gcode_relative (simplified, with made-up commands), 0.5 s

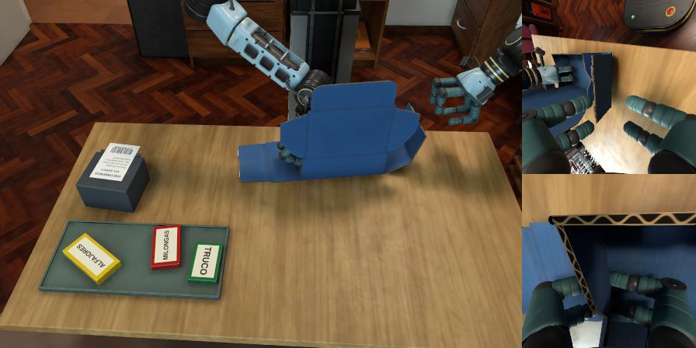R 473 -89 -5, 1 -8 -100, -11 99 -8, 0, tips 19 -7 107, 19 6 106, -19 6 106, -19 -8 107. L 438 225 118, 7 -64 -76, -8 76 -64, 37, tips 19 27 111, 19 -26 111, -19 -26 111, -19 26 111. Base. Camera 1279 -147 802, -69 -4 -73, -3 100 -2

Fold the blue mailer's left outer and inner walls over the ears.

T2 G91 G1 X-1.0 Y-15.4 Z-50.7 A-0.1 B0.0 C0.5 S38.1
T2 M100 (thumb) 0.0 0.4 1.5
T2 M100 (index) 0.0 -0.3 1.4
T2 M100 (middle) 0.0 -0.4 0.9
T2 M100 (ring) 0.0 0.7 1.1
